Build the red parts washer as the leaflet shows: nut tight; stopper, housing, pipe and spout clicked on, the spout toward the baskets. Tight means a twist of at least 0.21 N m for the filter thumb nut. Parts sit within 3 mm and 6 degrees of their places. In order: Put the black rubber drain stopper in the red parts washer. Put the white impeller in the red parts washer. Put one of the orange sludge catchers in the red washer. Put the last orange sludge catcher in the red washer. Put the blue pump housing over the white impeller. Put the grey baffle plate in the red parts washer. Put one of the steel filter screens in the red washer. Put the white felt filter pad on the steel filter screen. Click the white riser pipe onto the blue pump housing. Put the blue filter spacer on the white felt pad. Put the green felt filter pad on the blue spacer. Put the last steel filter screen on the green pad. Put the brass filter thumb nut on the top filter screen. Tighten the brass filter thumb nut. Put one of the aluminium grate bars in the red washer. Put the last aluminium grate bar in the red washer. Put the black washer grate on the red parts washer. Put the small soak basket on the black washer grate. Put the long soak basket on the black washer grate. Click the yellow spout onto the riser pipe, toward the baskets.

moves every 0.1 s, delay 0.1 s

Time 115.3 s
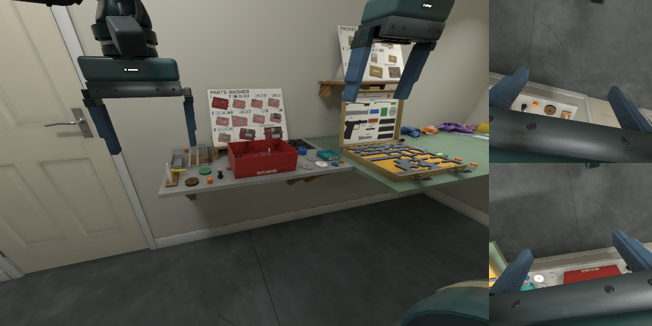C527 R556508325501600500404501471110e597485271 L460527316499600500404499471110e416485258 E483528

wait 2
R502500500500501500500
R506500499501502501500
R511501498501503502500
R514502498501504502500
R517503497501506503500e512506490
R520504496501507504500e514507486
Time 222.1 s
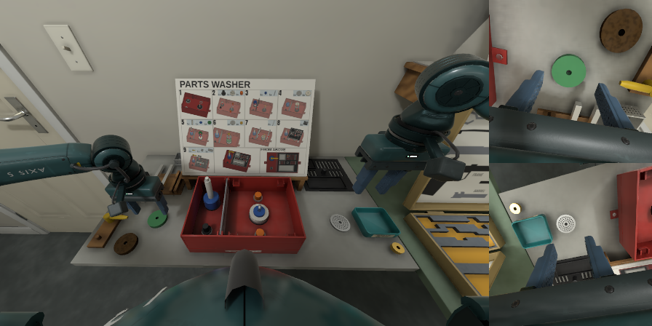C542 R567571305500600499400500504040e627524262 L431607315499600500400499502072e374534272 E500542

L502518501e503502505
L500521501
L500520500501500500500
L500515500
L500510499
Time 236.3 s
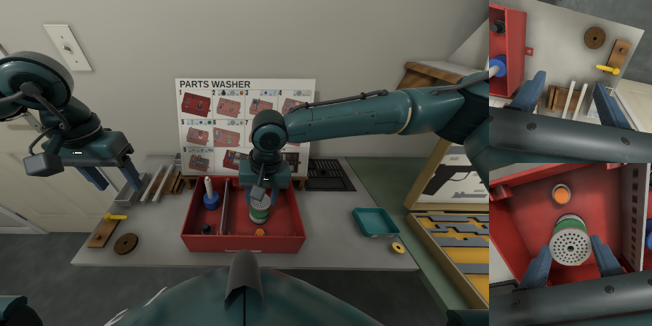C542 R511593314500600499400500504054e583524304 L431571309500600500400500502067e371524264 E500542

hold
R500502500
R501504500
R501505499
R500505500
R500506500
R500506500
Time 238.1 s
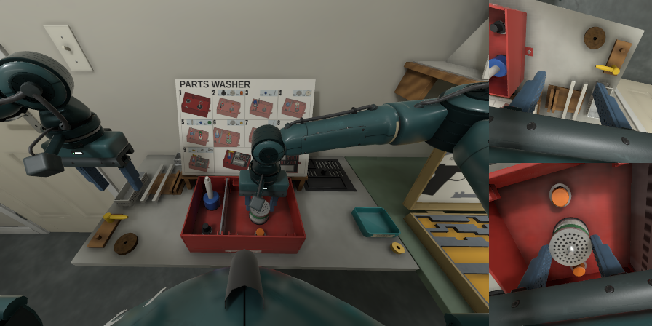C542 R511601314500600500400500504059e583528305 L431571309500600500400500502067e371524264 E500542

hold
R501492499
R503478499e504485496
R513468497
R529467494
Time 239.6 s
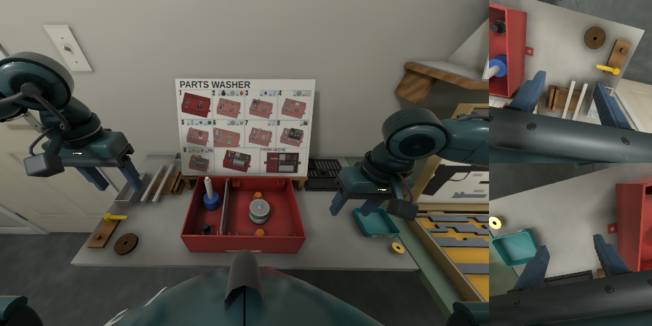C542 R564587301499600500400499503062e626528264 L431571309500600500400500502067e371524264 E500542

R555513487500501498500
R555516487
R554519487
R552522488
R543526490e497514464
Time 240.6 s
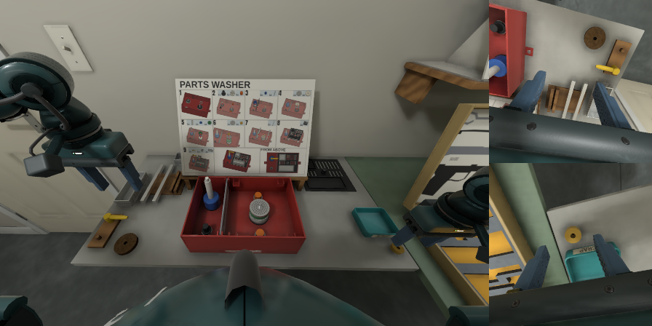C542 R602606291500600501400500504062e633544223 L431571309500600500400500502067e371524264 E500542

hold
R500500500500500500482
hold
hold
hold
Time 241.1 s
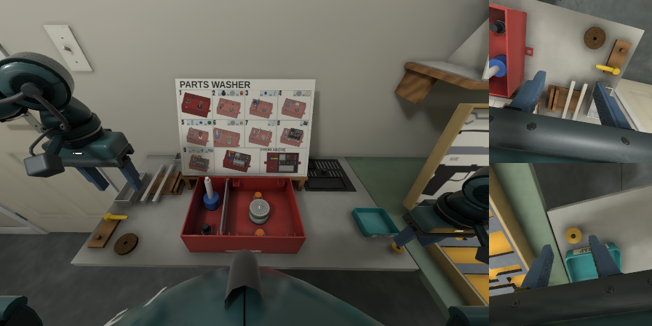C542 R602606291501600501400501504045e633544223 L431571309500600500400500502067e371524264 E500542

hold
hold
R498504501
R496512502
R497519502499500500500
R499523501
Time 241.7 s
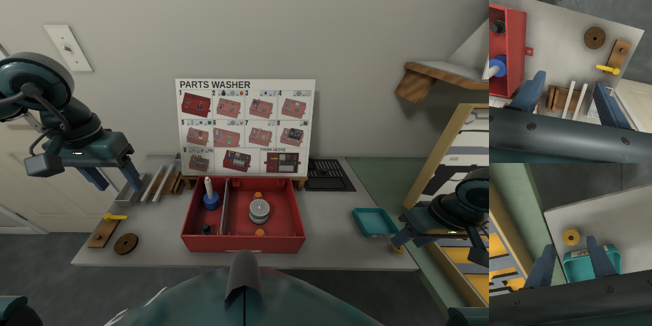C542 R601609292501600500400501504044e633543224 L431571309500600500400500502067e371524264 E500542

R499521500
R500517499
R500511500
hold
hold
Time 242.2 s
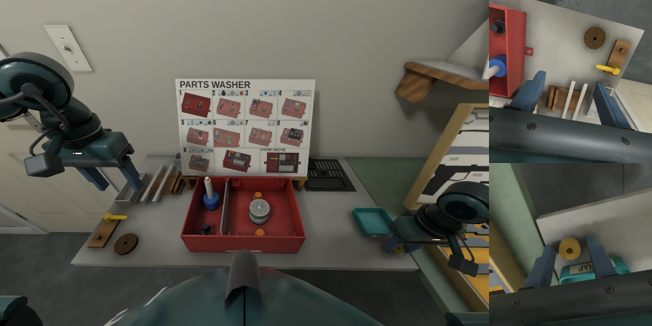C542 R601618292501600499400501504044e633542228 L431571309500600500400500502067e371524264 E500542

hold
hold
R500500500500499500460
R500500500500499500460
R500500500500500500461
hold
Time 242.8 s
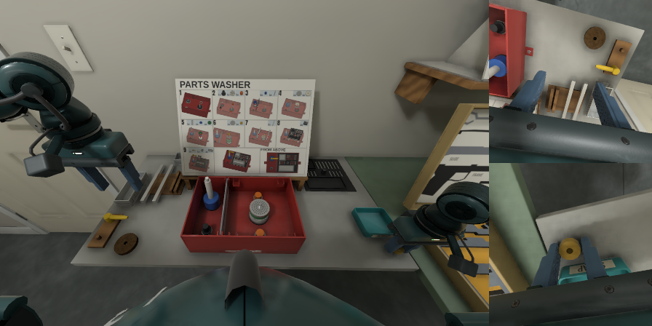C542 R601617292501600500400501503028e633542228 L431571309500600500400500502067e371524264 E500542

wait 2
R500498500
R499489500
R496478501500498500500
R486469503500495500500
R474464506500491500500
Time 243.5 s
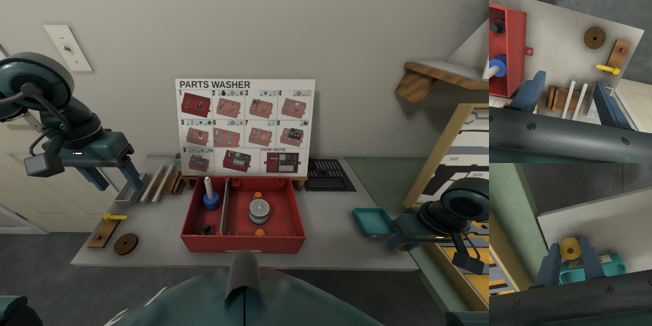C542 R601613292501600500400501503027e633542227 L431571309500600500400500502067e371524264 E500542

R463465509500486500500
R456469511499483501500
R452474512499482501500
R450477512500481500500e492480551
R450481511500481500500e487477553
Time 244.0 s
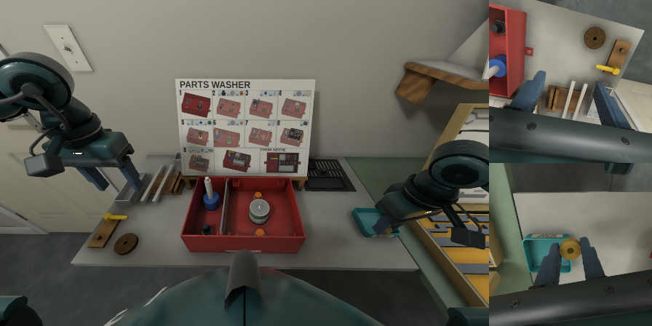C542 R582596297501600500402501478027e633538243 L431571309499600500400499502067e371524264 E500542

R450483512500481501500
R449486512499481501500
R449488512500480501500
R450489511500481501500
R450490511500481501500e465483544
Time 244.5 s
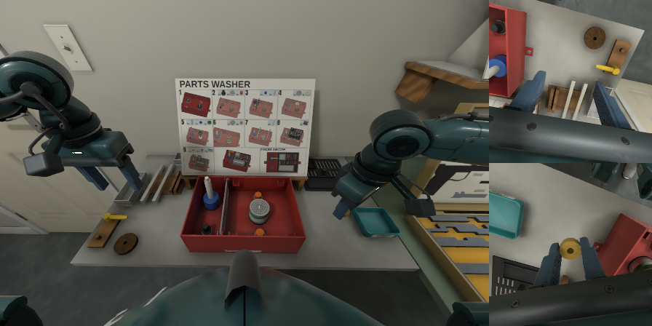C542 R556587303501600500416501446027e622526271 L431571309499600500400499502067e371524264 E500542

R450493512500481501500e460484542
R450494512500481501500
R450497511500481501500
R450499511500481501500
R451504511500481500500
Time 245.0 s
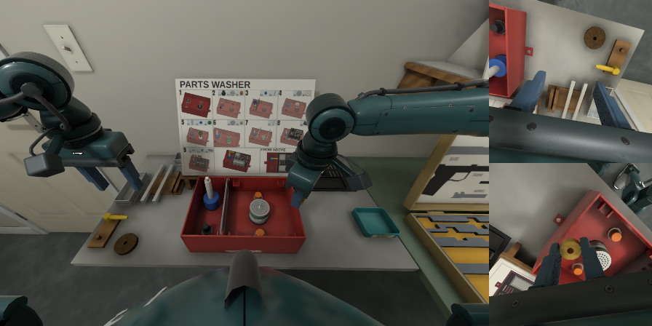C542 R531584309501600500439500421027e602520293 L431571309499600500400499502067e371524264 E500542

R455509510500482500500e459501523
R468516507500487501500
R482520504501493501500
R493517502501497501500
R498510501
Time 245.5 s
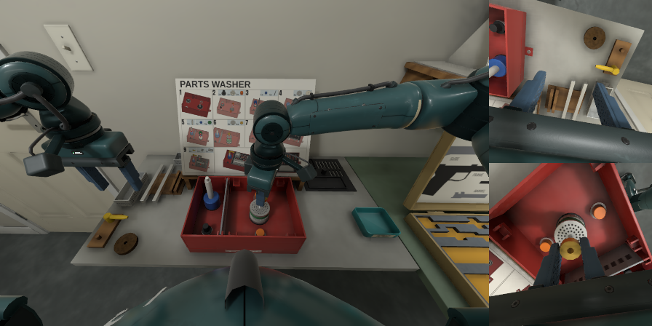C542 R512590314501600500462500407027e584522304 L431571309500600500400500502067e371524264 E500542

R500504501500500500500
hold
hold
hold
R501502500
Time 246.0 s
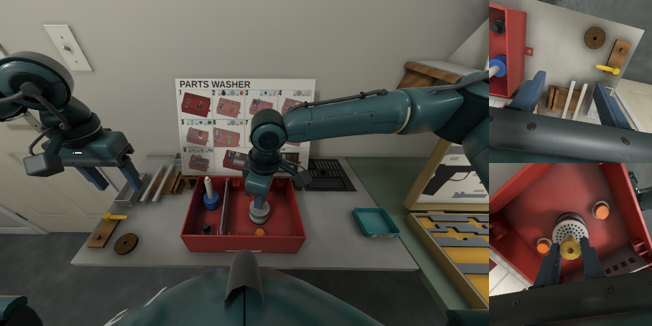C542 R511592314500600500463500407027e583524304 L431571309500600500400500502067e371524264 E500542

R501504500
R501505499
R500505499
R500505500
R500506500
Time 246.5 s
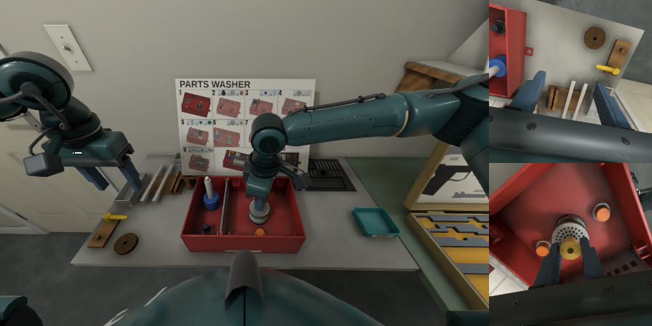C542 R511595314501600500463500407027e583525305 L431571309500600500400500502067e371524264 E500542

R500507500
R500509500
R500506500
hold
hold
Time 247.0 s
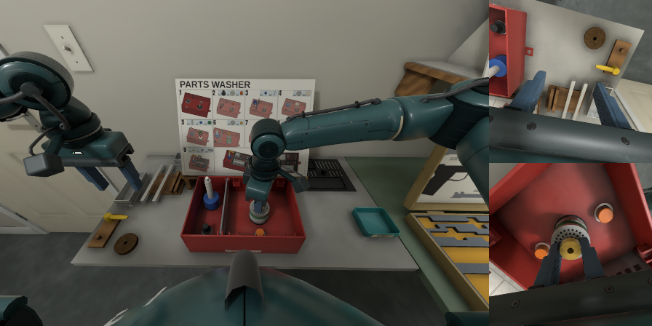C542 R511597314500600500463500407027e583526305 L431571309500600500400500502067e371524264 E500542

R500504500500521500500
R500504500500541500500e499498500
R500504500500551500500e498496500
R500504500500553500500e499497500
R500504500500553500500e500497500
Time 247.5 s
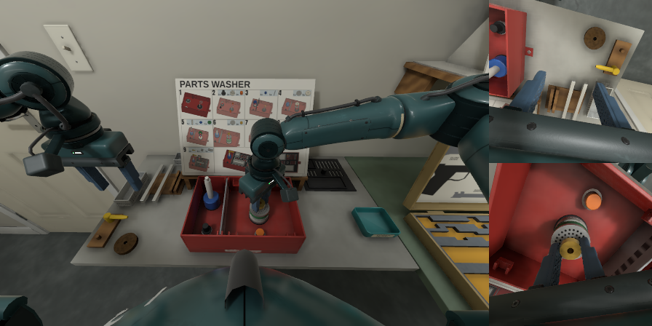C542 R511597314501600500420501441027e582525305 L431571309500600500400500502067e371524264 E500542

R500504500500553500500e499497500
R500504500500553500500e499497500
R500504500500553500500e499498500
R500504500500552500500e499497500
R500504500500553500500e499497500
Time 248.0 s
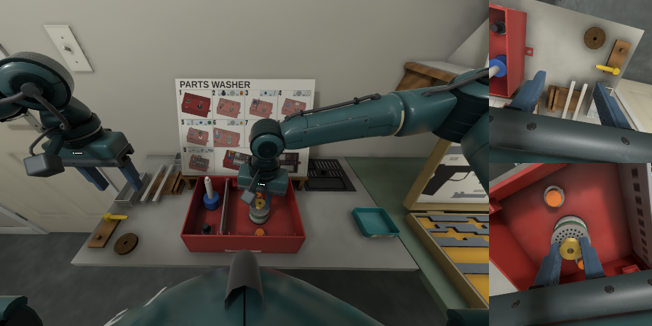C542 R511597314501600500405501530027e582523305 L431571309500600500400500502067e371524264 E500542

R500504500500553500500e499497500
R500504500500553500500e500495499
R500504500500553500500
R500504500500549500500
R500504500500532500500
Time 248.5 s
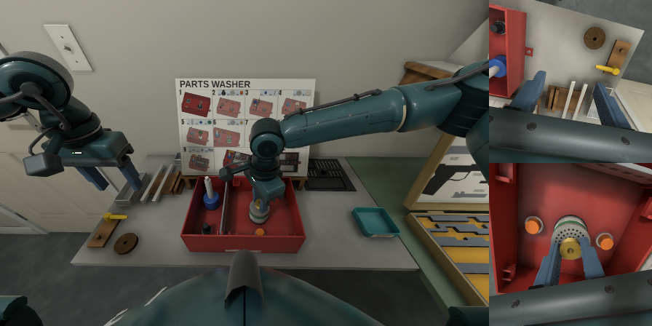C542 R511597315501600500467501594027e581520305 L431571309500600500400500502067e371524264 E500542

hold
hold
hold
R501504499500501500510
R501504499500501500509
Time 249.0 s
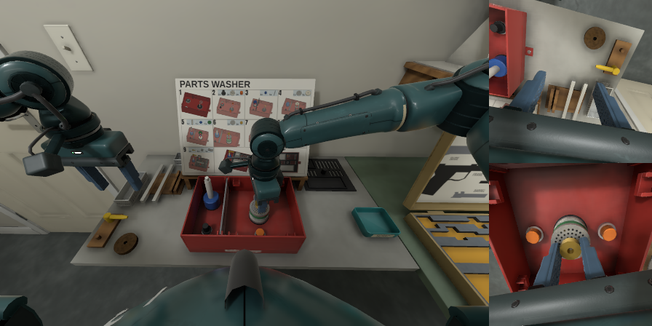C542 R511597314501600500485501599028e581520304 L431571309500600500400500502067e371524264 E500542

R500502500
hold
R500499500500488500500
R500500500500467500500
R500500500500451500500e501504501
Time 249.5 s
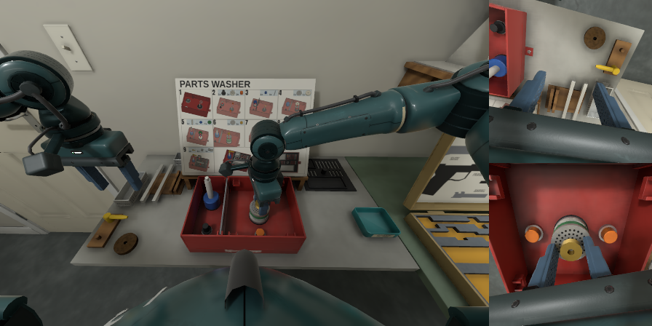C542 R511598314501600499474501597036e581520304 L431571309500600500400500502067e371524264 E500542

R500500500500445500500
R500500500500445500500
R500500500500445500500e502504500
R500500501500444500500
R500500500500445500500
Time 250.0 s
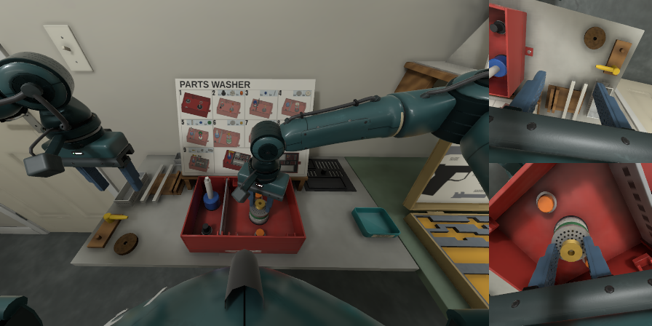C542 R511598314501600500405501532036e582523305 L431571309500600500400500502067e371524264 E500542

R500500500500445500500e502502500
R500500500500445500500
R500500500500444500500
R500500500500445500500
R500500500500445500500e501502500
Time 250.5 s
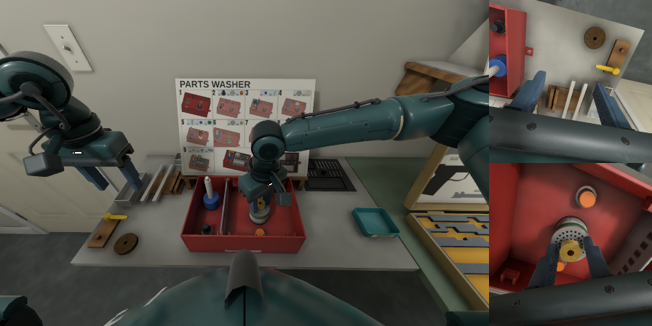C542 R511598314500600500421500438036e583525305 L431571309500600500400500502067e371524264 E500542

R500500500500445499500
R500500500500444499500
R500500500500444500500
R500500500500445500500e501502500
R500500500500445500500
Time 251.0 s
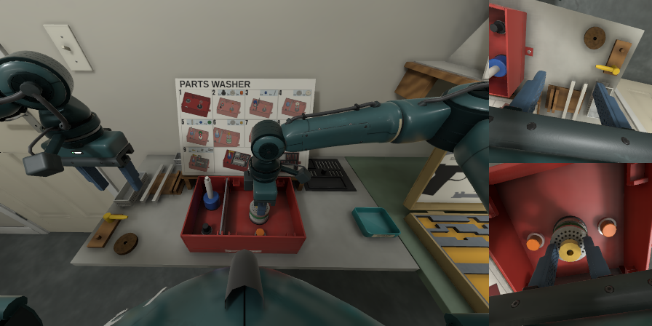C542 R511598314500600500509500400036e583528305 L431571309500600500400500502067e371524264 E500542

R500500500500445500500
R500500501500445500500e501501500
R500501500500445500500
R500500500500444500500
R500500500500445500500
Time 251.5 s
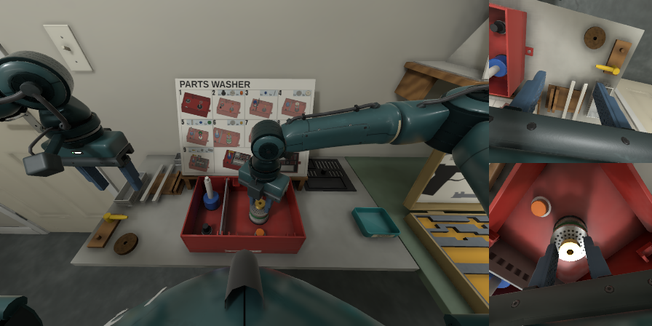C542 R511598314500600500588500453036e583528305 L431571309500600500400500502067e371524264 E500542

R500500500500445500500e500501500
R500500500500444500500
R500500500500444500500
R500500500500456500500
R500501500500478500500
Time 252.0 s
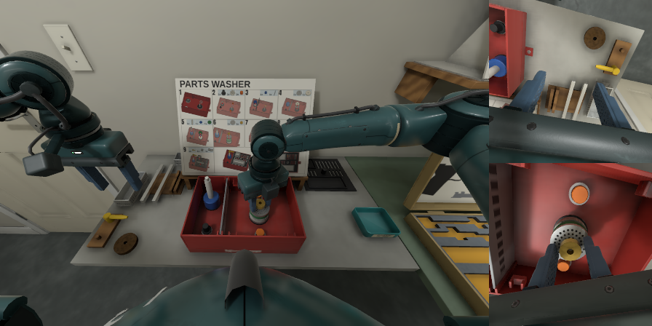C542 R511598314500600500588500547036e584530305 L431571309500600500400500502067e371524264 E500542

R500500500
hold
hold
R500500500500500500464
hold
hold
